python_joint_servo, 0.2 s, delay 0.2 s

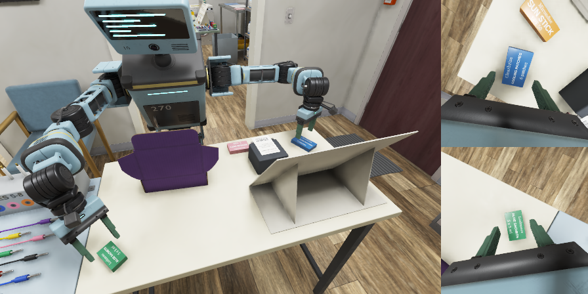R joints 123 14 -84 32 98 -73 -30, 766 -172 67, 29 31 -91, 72 -69 0, 63. L joints 144 96 -102 105 -90 101 -142, 372 571 64, 0 1 -100, 50 -87 -1, 78. Torso joints 343. Base. Camera 1097 104 618, -77 10 -62, 15 99 -2
right.servo_j([2.146, 0.240, -1.474, 0.556, 1.710, -1.268, -0.518])
right.gripper.move(0.063)
left.servo_j([2.519, 1.683, -1.787, 1.829, -1.573, 1.760, -2.473])
left.gripper.move(0.078)
torso.move(0.343)
base.move(0.000, 0.000, 0.000)

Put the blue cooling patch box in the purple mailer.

right.servo_j([2.146, 0.242, -1.474, 0.560, 1.710, -1.267, -0.516])
left.servo_j([2.464, 1.665, -1.824, 1.801, -1.579, 1.672, -2.483])
left.gripper.move(0.072)
